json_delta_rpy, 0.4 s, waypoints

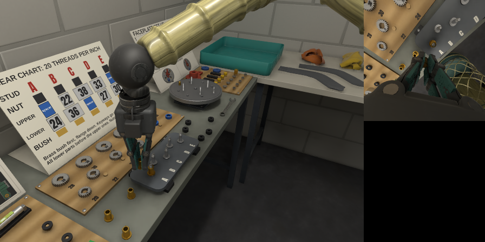R 715 90 108, 0 0 -100, -81 -59 0, 10. Camera 356 402 509, 51 -67 -53, -79 -61 1

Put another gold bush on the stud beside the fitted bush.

{"arm": {"position": {"x": 32.2, "y": -69.7, "z": -9.4}, "rotation": {"roll": -0.3, "pitch": -0.1, "yaw": -5.6}, "grip": 0.00}}
